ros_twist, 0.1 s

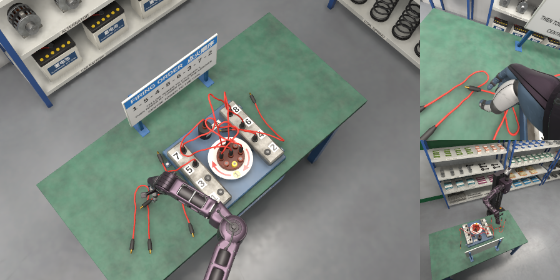R 456 -447 131, -12 42 -90, 79 -51 -35, 15, tips 13 20 104, 13 58 105, 5 37 63, -8 33 56, -18 33 50. Base. Camera 54 -199 1744, 20 -32 -93, -83 -56 1

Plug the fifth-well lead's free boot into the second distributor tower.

twist: {linear: {x: 0.047, y: 0.002, z: -0.047}, angular: {x: 0.68, y: -0.59, z: 0.44}}
gripper: {position: 0.015}
thumb: {thumb_x: 0.000, thumb_y: 0.000, thumb_z: 0.000}
index: {index_x: 0.000, index_y: 0.000, index_z: 0.000}
middle: {middle_x: 0.000, middle_y: 0.000, middle_z: 0.000}
ring: {ring_x: 0.000, ring_y: 0.000, ring_z: 0.000}
little: {little_x: 0.000, little_y: 0.000, little_z: 0.000}
cmd_vel: {linear: {x: 0.000, y: 0.000}, angular: {z: 0.00}}
